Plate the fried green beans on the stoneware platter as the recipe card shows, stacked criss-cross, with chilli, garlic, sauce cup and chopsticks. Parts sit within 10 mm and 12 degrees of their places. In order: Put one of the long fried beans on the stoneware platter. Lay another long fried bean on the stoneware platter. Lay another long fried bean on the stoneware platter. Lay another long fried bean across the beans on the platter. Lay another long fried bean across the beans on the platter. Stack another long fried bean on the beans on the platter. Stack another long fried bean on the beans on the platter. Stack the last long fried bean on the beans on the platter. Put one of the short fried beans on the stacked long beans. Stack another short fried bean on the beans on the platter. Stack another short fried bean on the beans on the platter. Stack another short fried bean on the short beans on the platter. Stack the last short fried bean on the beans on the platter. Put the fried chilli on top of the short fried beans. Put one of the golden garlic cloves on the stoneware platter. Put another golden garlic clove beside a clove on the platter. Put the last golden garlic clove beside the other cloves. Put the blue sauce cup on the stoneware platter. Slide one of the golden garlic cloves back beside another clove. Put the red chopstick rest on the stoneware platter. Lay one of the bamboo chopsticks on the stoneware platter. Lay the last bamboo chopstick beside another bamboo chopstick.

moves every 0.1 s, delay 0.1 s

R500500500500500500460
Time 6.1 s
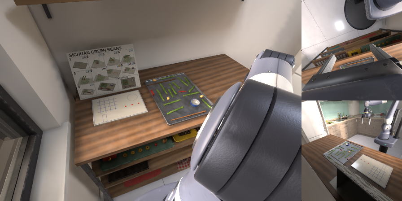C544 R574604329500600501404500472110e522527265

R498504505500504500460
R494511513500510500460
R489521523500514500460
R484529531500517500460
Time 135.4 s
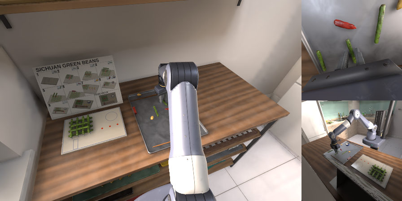C544 R522664421500600500414500450023e524566346

hold
hold
R501499499500500500494
hold
R501499499500500500494
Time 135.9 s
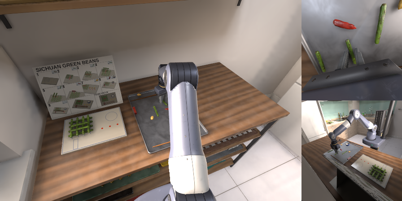C544 R522665421500600500414500450018e524567346

R500499499
R500499499500500500496
hold
hold
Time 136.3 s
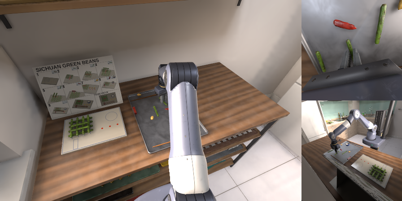C544 R522665421500600500414500450011e524567346

hold
R500488500500500500497
R499476499500499500497
R491468496500495500497
R481467492500490500500
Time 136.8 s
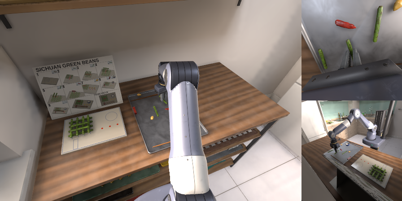C544 R522660421500600500414500449010e524565345

R468473487500487500500
R457481483500485500500
R450489481500484500500
R450495480500484500500
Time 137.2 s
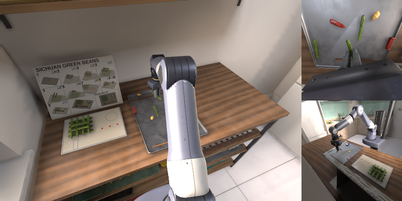C544 R508648416500600500425500434010e518558339

R451499480500485500500
R451499481500485501500
R449499480500484501500
R450499480500484500500
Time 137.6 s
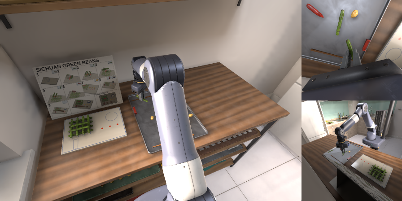C544 R486647408500600501443501418010e508555334

R450499480500485500500
R450499481500485501500
R449500481500484501500
R450500481500484500500
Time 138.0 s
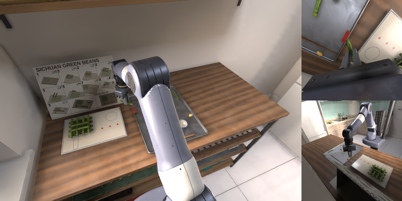C544 R464647400500600501463501407010e498555331

R449499480500484500500
R451499480500485501500
R450499480499485501500
R451499481499484500500
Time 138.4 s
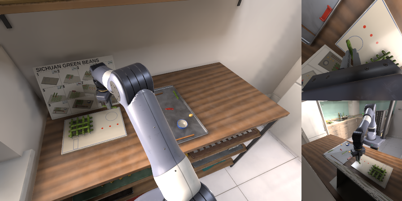C544 R441647392500600501487501401010e487559328

R451500481500484500500
R452500481500485501500
R453501482500485501500
R458504483500485500500
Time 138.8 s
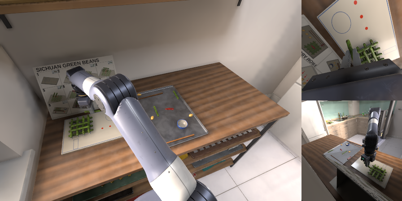C544 R419647385500600500510500401010e475567326

R468507487500487500500
R479508491500490501500
R490505495500494501500
hold
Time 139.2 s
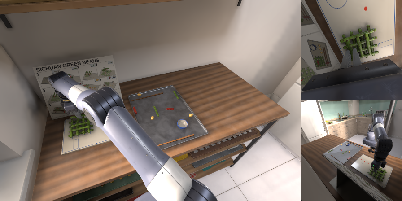C544 R404650379500600500530500405010e466576325

hold
hold
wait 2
R502498501
hold
